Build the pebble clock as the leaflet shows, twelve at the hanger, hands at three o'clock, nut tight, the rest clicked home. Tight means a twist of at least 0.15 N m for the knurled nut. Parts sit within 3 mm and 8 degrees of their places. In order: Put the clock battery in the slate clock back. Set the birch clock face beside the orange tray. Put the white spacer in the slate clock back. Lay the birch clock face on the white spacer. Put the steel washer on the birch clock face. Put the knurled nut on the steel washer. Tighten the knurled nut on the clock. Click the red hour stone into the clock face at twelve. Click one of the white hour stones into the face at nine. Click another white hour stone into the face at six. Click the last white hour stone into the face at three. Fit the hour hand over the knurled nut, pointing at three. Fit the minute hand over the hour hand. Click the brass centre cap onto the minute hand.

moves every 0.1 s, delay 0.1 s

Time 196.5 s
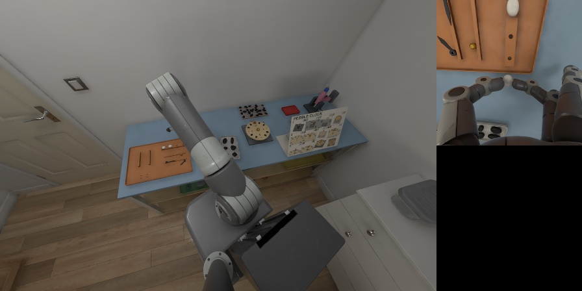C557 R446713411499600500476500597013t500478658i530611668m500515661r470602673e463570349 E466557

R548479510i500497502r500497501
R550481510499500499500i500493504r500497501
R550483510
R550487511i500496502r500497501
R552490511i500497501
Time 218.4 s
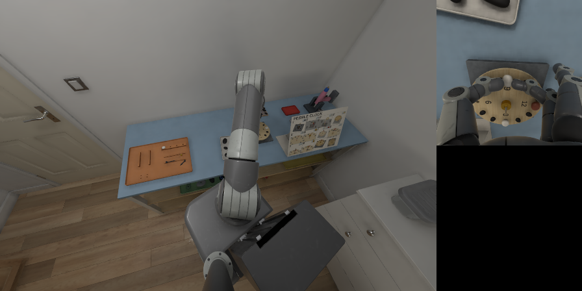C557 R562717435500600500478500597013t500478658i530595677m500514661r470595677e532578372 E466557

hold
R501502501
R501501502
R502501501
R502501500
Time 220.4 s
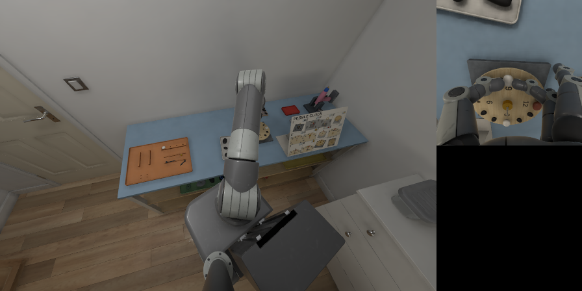C557 R563717434500600500478500597012t500479658i530595677m500515661r470595676e532578372 E466557

R500504500
R500505499
hold
R500505500499500501500
hold
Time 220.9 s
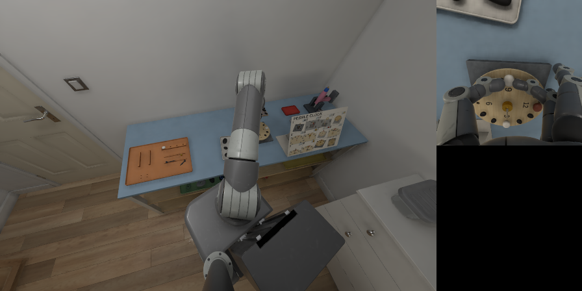C557 R563718434500600500478500597013t500480657i530595677m500516662r470595676e532579372 E466557

R500505500499500500500
R500505500
R500506499
R500506499500500499500t500504499r500499500
hold
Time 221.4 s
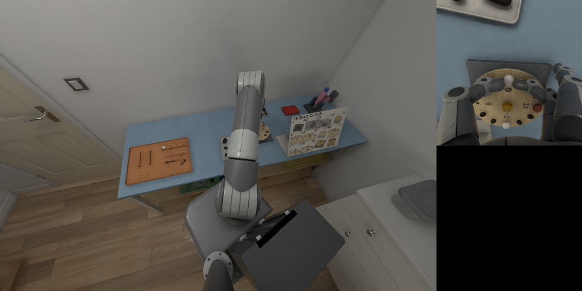C557 R563719434500600499477501597013t500480656i530595677m500516661r470596676e533580373 E466557

R500506499499500500500
hold
R500506499499499500500
hold
R500504499
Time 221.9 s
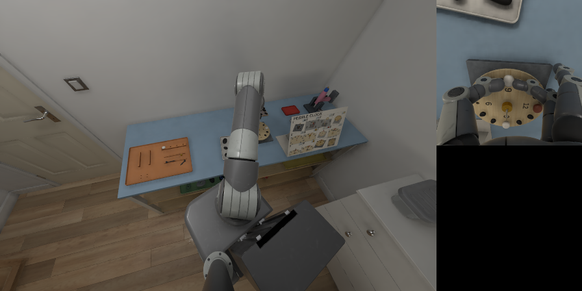C557 R563719435501600498477502597013t500479656i530595677m500516661r470595676e532580373 E466557

hold
R500504499
hold
R500503499m500490495
hold
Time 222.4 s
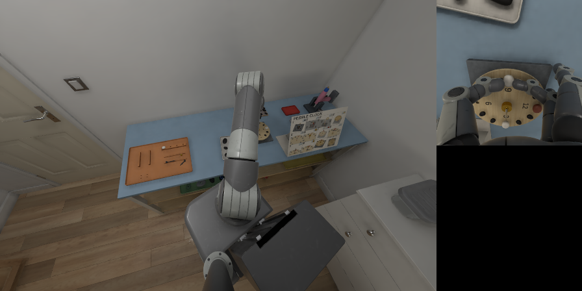C557 R563719434501600498476502597013t500479657i530595677m500516661r470595676e532580373 E466557

R500504499
R500503499
R501502499
hold
R500501498
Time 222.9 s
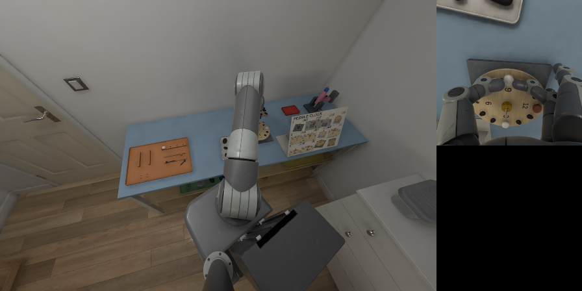C557 R563719434501600498476502597013t500479657i530595677m500516661r470595676e532580373 E466557

R499500498
R499501499
hold
R499500500
R499501500
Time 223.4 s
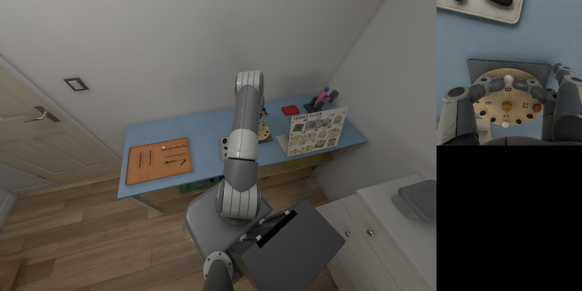C557 R563718434501600498476503597013t500479657i530595677m500516661r470595676e531579373 E466557

R499503500
hold
R498503500
R499502501
R500501502
R500501501
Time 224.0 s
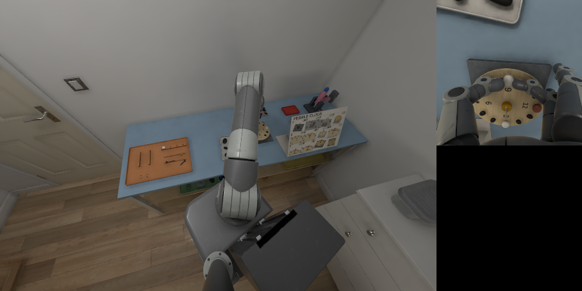C557 R563718434501600498476503597013t500479657i530595677m500516661r470595676e531580373 E466557

hold
R501500501
R502500500
hold
R501499499
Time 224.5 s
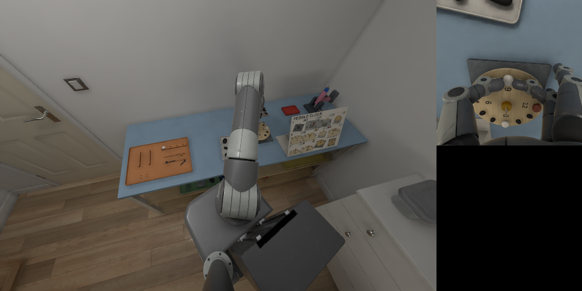C557 R563718434501600498476503597013t500479657i530595677m500515661r470595676e532580373 E466557

R502500498t500504499m500490494
R502502498
R502503499
R501504499
R501504499
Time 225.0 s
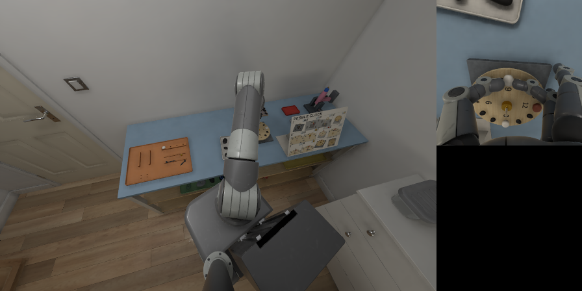C557 R563718434501600498476502597013t500479657i530595677m500516661r470595676e532580373 E466557

R501504499
R500504499
hold
R501503498
R500502497
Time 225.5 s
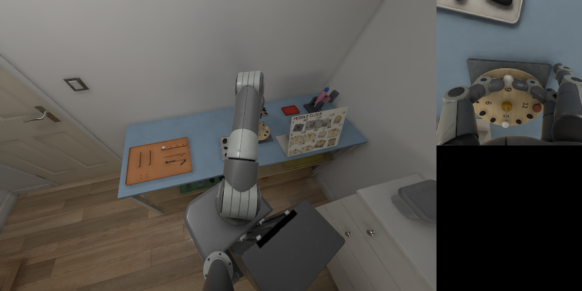C557 R563718434501600498476502597013t500479657i530595677m500516661r470595676e532580373 E466557

hold
R500501496
R499500497
R499502499
R499503499
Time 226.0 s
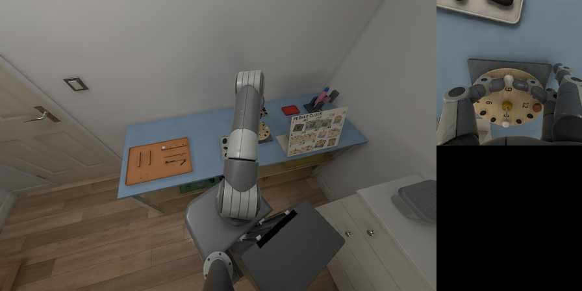C557 R563718434501600498476502597013t500480657i530595677m500516661r470595676e531579372 E466557

R499503499
R499504499
hold
R498503499
R497502499
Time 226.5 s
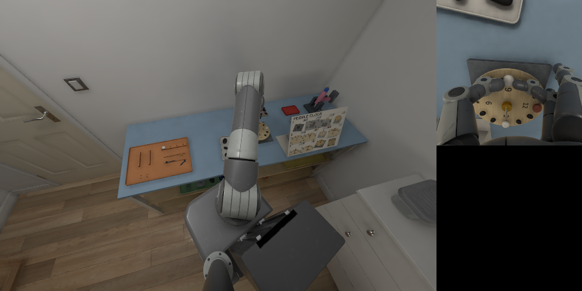C557 R563718434501600498476502597013t500479657i530595677m500516660r470595676e531579373 E466557

R496502499
R496501500
R498501500
R499502500
hold
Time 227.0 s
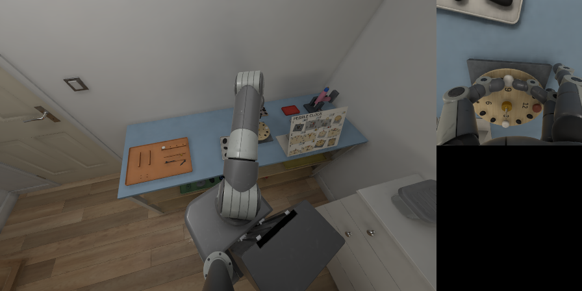C557 R563718434501600498476503597013t500479657i530595677m500516661r470595676e531579373 E466557

R499503500
R499504500
R498503500
R498502501
R498502502
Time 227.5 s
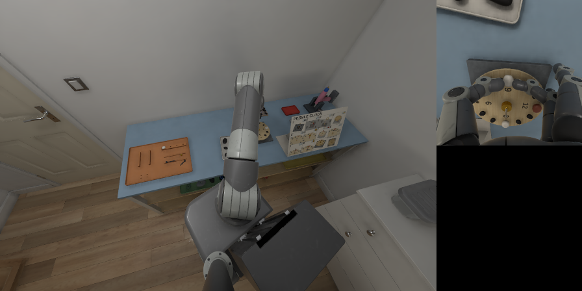C557 R563718434501600498476503597013t500479657i530595677m500515660r470595676e531580373 E466557

R498501502
R499500503
R499501501
R499503500
hold
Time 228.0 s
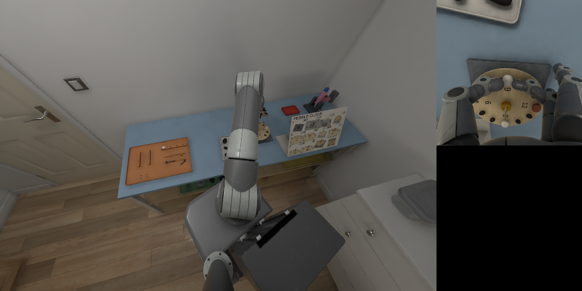C557 R563718435501600498476503597013t500478658i530595677m500515660r470595676e531580373 E466557

R499504500
hold
hold
R501502501
hold
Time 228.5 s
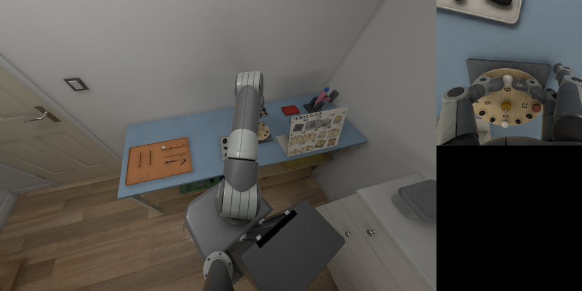C557 R563718435501600498476503597013t500478658i530595677m500515660r470595676e531580373 E466557

R501502500
R503501500
hold
R504500500
R503500499
R501501498
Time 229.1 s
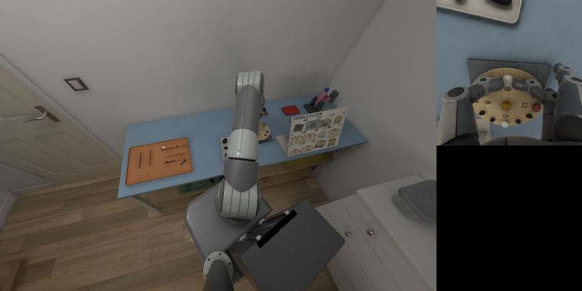C557 R563718435501600498476503597013t500478658i530595677m500515660r470595676e532580373 E466557

R500502499
R500503499
hold
R501503499
R502502498
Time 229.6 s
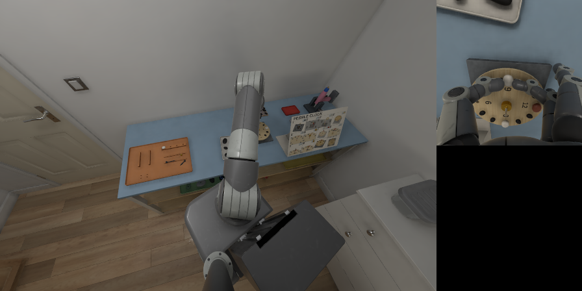C557 R563718435501600498476502597013t500479658i530595677m500515660r470595676e532580373 E466557

R503501496
hold
R502501496
R502500497t500503500m500488494
R501502499
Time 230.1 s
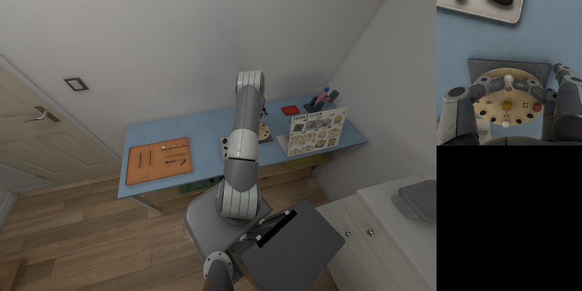C557 R563718434501600498476502597013t500480657i530595677m500516661r470595676e532579372 E466557

hold
R501503499
R500504499
hold
R500502497
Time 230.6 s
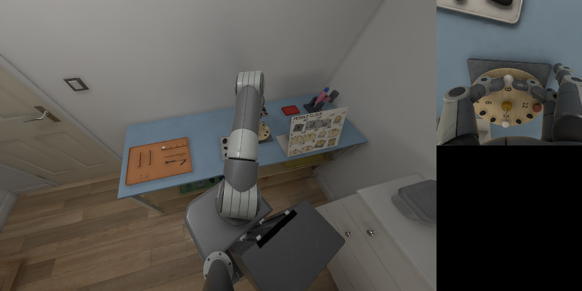C557 R563718434501600498476502597013t500479658i530595677m500516661r470595676e532580373 E466557

R500502496
R500501495
R499500496
R499502499
R499503499
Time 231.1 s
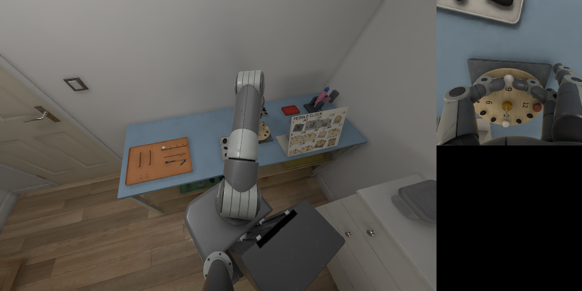C557 R563718434501600498476502597013t500480658i530595677m500516661r470595676e532579372 E466557

R499503499
R499504499
hold
R498502498
R497502497
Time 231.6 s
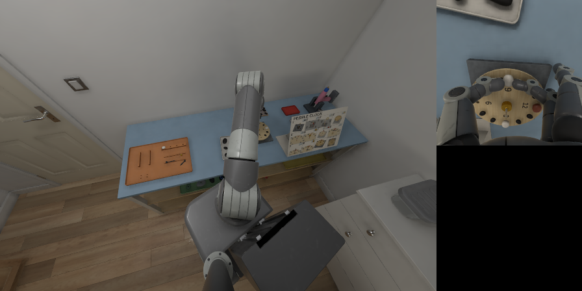C557 R563718434501600498476502597013t500479658i530595677m500515661r470595676e532579373 E466557

hold
R496501497
R497501498
R499502499
R499503500
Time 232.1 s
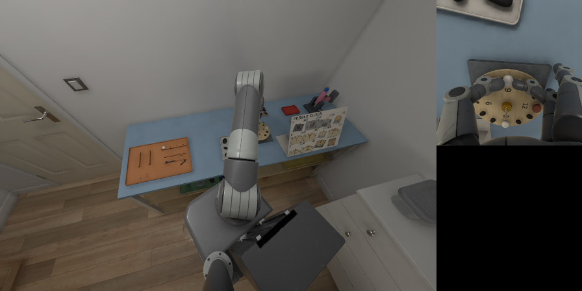C557 R562718434501600498476502597013t500479658i530595677m500515661r470595676e531579372 E466557

hold
R499503499
R499504499
hold
R499505499
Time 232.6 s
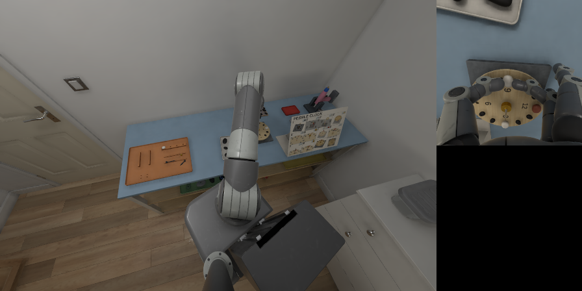C557 R562719435501600498476502597013t500479658i530595677m500515660r470595676e531580373 E466557

R499505499499500500500
R499505499
R499506499499500501500
R499507499499500501500
R499507499498500500500
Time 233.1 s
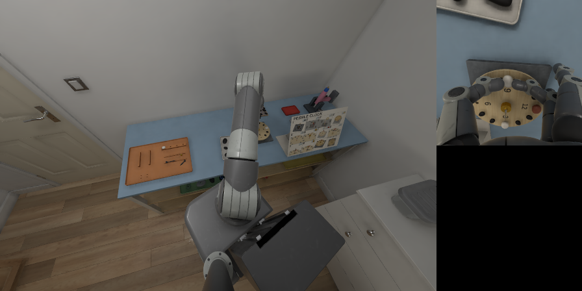C557 R563719435501600497476503597013t500479658i530595677m500515660r470595676e532580373 E466557

hold
R499507499498500500500
hold
hold
R499506498499500500500
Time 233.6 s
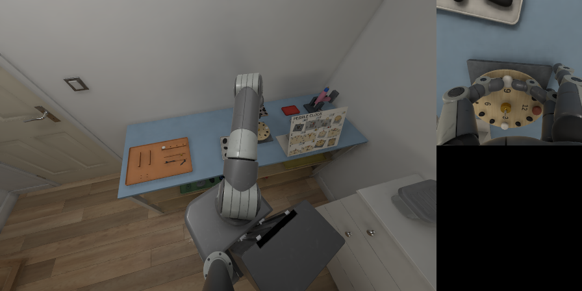C557 R562719435501600494476506597013t500478658i530595677m500514659r470595676e531582374 E466557

R499506498498500500500
R500500500500500500500
hold
R500501500t500505498m500491495
hold
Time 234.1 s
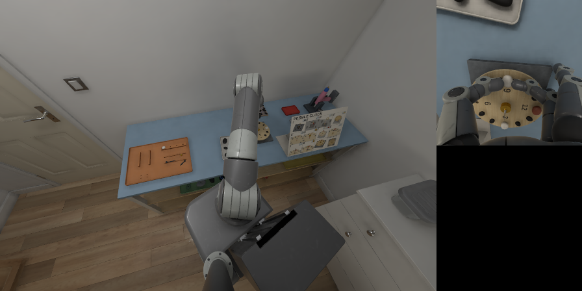C557 R562719435501600494476506597013t500478658i530595677m500514660r470595676e531582374 E466557

hold
Rt500503499m500494497
Rt500501500m500498499
Rt500499500m500501500
Rt500497500m500503500
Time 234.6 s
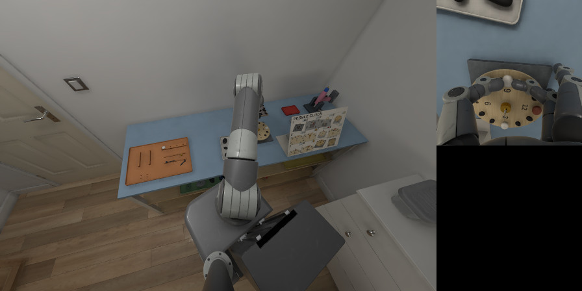C557 R562719435501600494476506597013t500478658i530595677m500514660r470595676e531582374 E466557

Rt500496500m500504500
Rt500494501i500504498m500507500r500504498
Rt500494500i500517491m500511500r500516492
Rt500498500i500522486m500511501r500517491
Ri500520486r500516490
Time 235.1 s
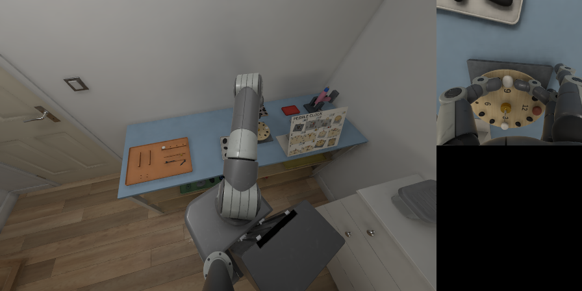C557 R562719435501600494476506597022t500474658i530597676m500519660r470597675e531582374 E466557

Rt500501500i500513490r500513490
Ri500509493m500505502r500512490
Rm500504502
R499498501i500503498r500505496
R497488500
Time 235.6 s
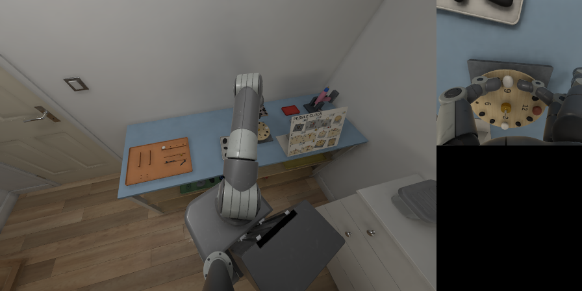C557 R562719435501600494476506597029t500473658i530623658m500525659r470622659e531582374 E466557

R490479498i500501499
R474478494m500498500
R460482491500500500500
R451487491m500497499
R448491490500500500500
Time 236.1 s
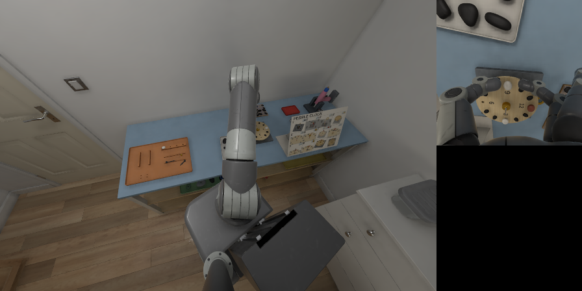C557 R552710432501600495476505597030t500473658i530625657m500527661r470625657e524572370 E466557

R447494489
R447495488
R447496489500500500500
R447497489
R447498489500500501500
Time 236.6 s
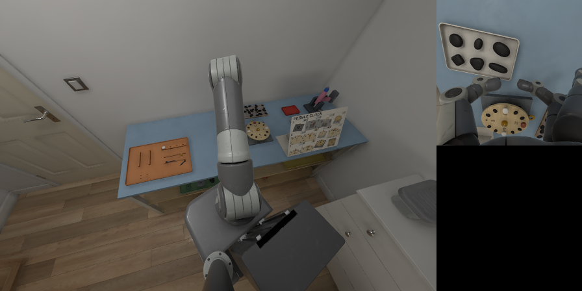C557 R522706426501600496476505597029t500473658i530625657m500525660r470625657e507564365 E466557

R447499489501500501500
R447500489
R446500488
R447499489
R447500489501500500500
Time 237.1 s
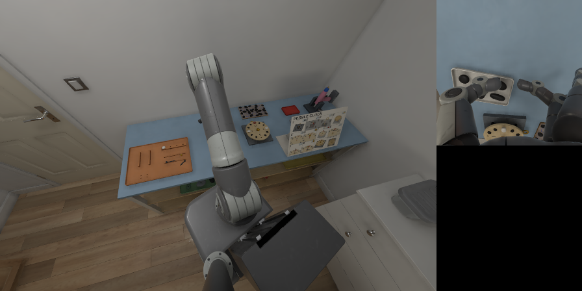C557 R492706420501600497477503597029t500473658i530625657m500525660r470624657e491561359 E466557

R447500489
R447500489e470503486
R447500489501500501500e470504486
R447501489
R447501489
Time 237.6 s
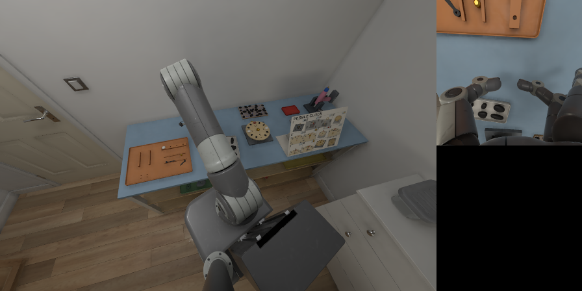C557 R462706414500600498477502597029t500473658i530625657m500525660r470624657e474562351 E466557

R447503489
R447505489501500500500
R448507489
R448509490
R449511490501500501500
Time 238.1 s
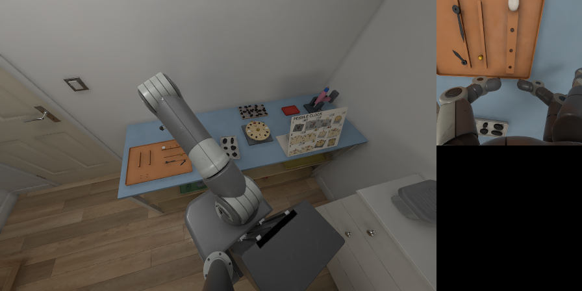C557 R433708407501600499477501597029t500473658i530625657m500525660r470624657e459568344 E466557

R451512490
R455511490
R462511492
R471511494
R481511496
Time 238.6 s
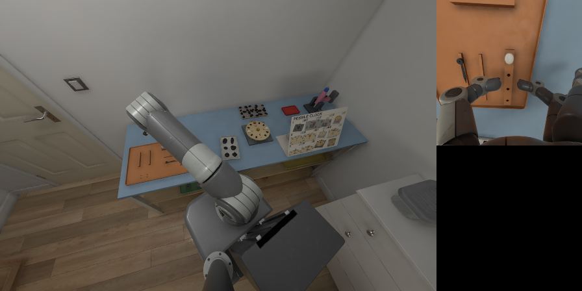C557 R407714402501600500477500597029t500473658i530625657m500525660r470624657e447581339 E466557

R489510498
R495506499
hold
hold
hold
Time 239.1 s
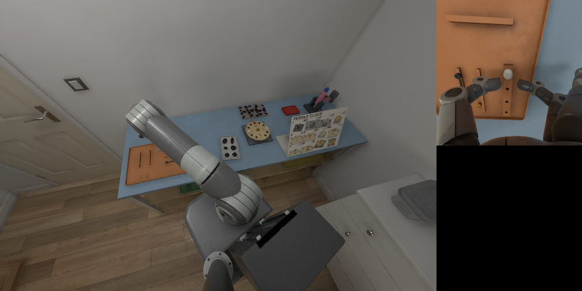C557 R400718400500600500477500597029t500473658i530625657m500525660r470624657e444586338 E466557

R501506500
R501512499501499500500
R501514499
R500512500
R500509500
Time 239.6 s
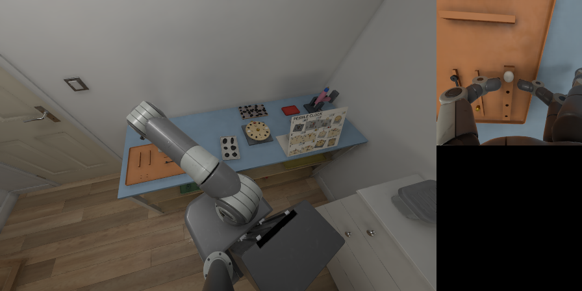C557 R401722400500600501476500597029t500473658i530625657m500525660r470624657e444589339 E466557

R500507500
R500503500
R500501500
hold
hold
Rt500504500m500495500
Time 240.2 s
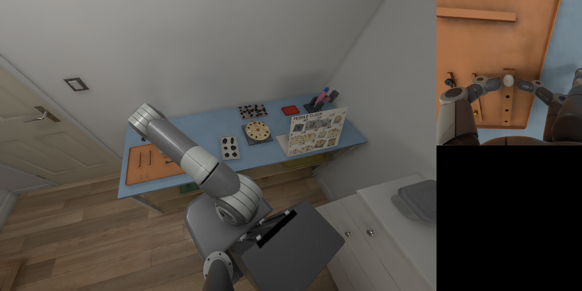C557 R401726400500600501476499597029t500473658i530625657m500525660r470624657e443591339 E466557

hold
Rt500504500m500495500
Rt500504500m500495500
Rm500495500
Rt500504499m500495500
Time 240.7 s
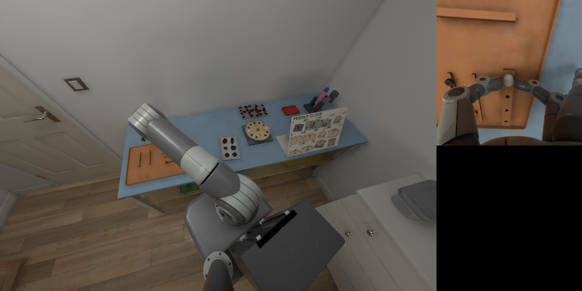C557 R401726400500600501476499597018t500477658i530625657m500518660r470624657e443591339 E466557

Rt500504499m500495500
Rt500499499m500499500
Rt500501499i500497502m500497498r500498502
Rt500501498i500493506m500496497r500494505
Rt500503499i500493506m500495498r500493506
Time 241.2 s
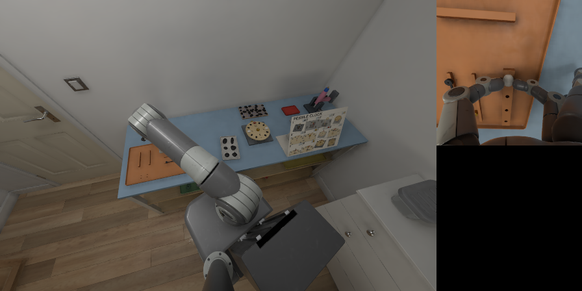C557 R401726400500600501476499597014t500478658i530624657m500516660r470624657e443591339 E466557

Ri500492506r500493506
R500499500i500492506r500492506
Ri500492506r500495504
R500497500i500492505
R500496500i500494504r500498501
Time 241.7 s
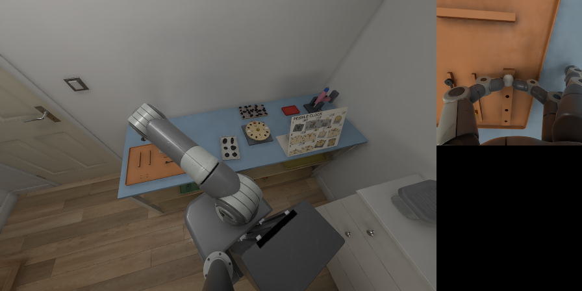C557 R401726400500600501476499597014t500479658i530611668m500516660r470614666e443591339 E466557

R500494500i500496502r500500499
R501493500i500498501r500500499
R501492499r500496502
R500491499r500493504
R500491500
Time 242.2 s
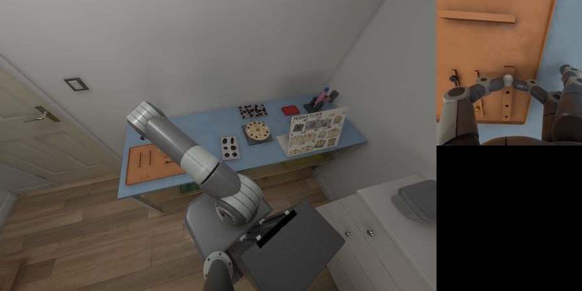C557 R401722400500600501476499597014t500479658i530605671m500516660r470610668e444588339 E466557

R500493500
R500496500
hold
hold
hold
R510495501500503500500t500504498i500498501m500493496r500498502
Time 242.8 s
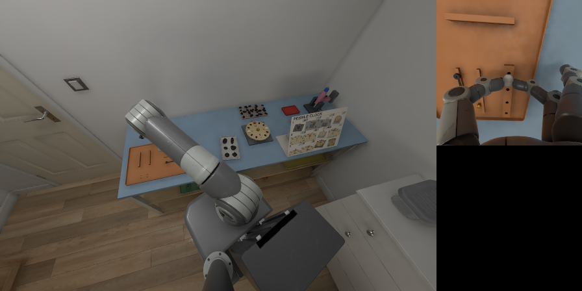C557 R401719400500600501476499597014t500479658i530605671m500516660r470606670e444586338 E466557

R521489502500506500500t500505497i500495503m500492495r500495503
R531485504499509500500t500506497i500493504m500491495r500493504
R540484504499513500500i500493504r500493503
R546483505500517500500i500494503r500494503
R548482504500520500500
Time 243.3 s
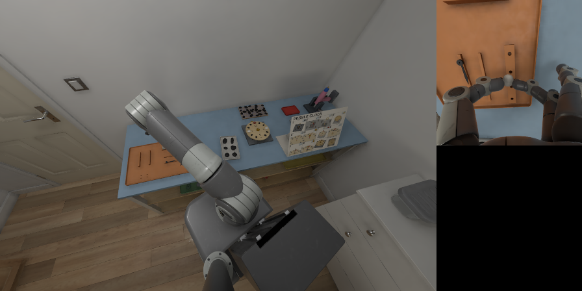C557 R414714402500600500490499600014t500479658i530599674m500516660r470599674e449576339 E466557

R550483505499522500500e514477498
R550485505499523499500e513481498
R550488505499525499500e514484501
R551491505500527499500
R553495506500528499500
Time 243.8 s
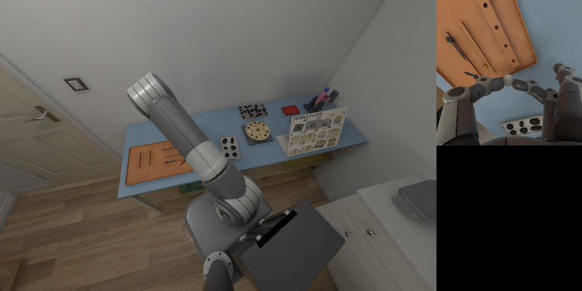C557 R439705404500600501529500596014t500479658i530596676m500516660r470596676e458563339 E466557

R552498506499528500500
R552500505499529500500
R552500505500530499500
R551500505500529499500
R550500505500529499500
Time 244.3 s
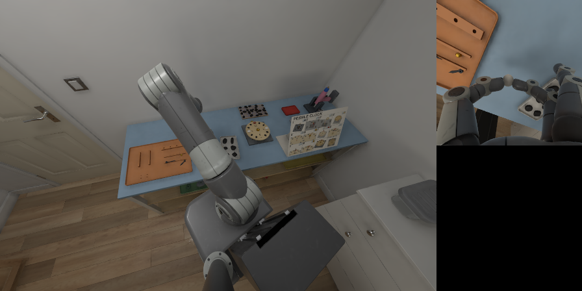C557 R471703408500600500579500561014t500479658i530596676m500516660r470595676e465560343 E466557

R550500505500530499500
R549500505500530500500
R549500505500529500500
R550500505500529499500
R550500505500530499500
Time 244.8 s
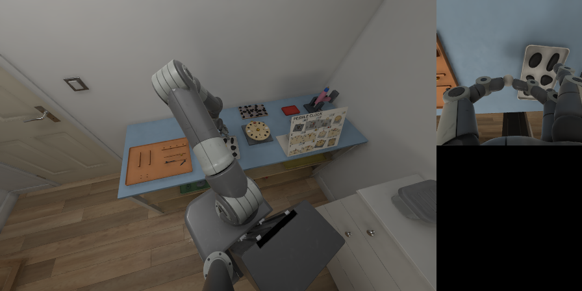C557 R499703411500600500600500507014t500479658i530596676m500516660r470595676e472561350 E466557

R550500505500530500500
R551500505500529500500
R553500506500529500500
R553501505500528500500
R552502505500527499500
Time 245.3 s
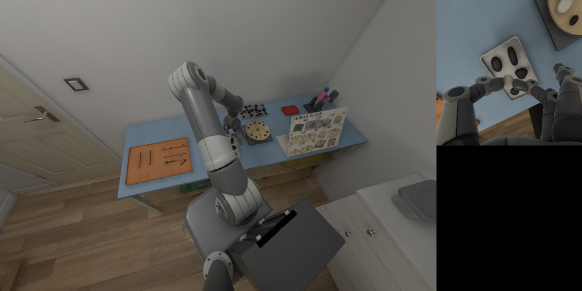C557 R528704414500600499587499451014t500479658i530596676m500516660r470595676e481567359 E466557

R552503506501526499500
R552504506501525499500
R552505505500524500500
R552506505500522500500
R549507504501519500500
